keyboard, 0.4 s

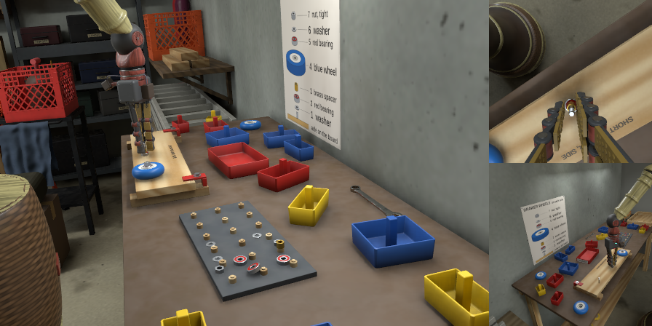R -298 317 1178, 0 100 -1, 28 1 96, 17. Base. Camera 387, -2 31 95, 100 7 0

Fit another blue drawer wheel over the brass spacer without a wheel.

> a1 r29 w6 e1 z40
